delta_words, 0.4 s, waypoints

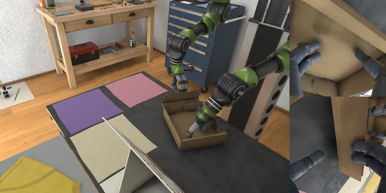R 171 549 797, 13 79 -60, 17 -61 -77, 44, tips 0 -31 129, 12 30 131, -12 30 131. L 216 595 602, -14 97 21, -77 3 -63, 64, tips 0 41 145, 12 -40 146, -12 -40 146. Base. Camera 617, 1 58 82, 100 -1 0

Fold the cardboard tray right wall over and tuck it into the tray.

R right 5 up 3 near 26 tipaway 1 open 1i500500500 L right 3 down 13 away 2 tipnear 1 tipleft 1 open 3t500500500i500497503m500500500
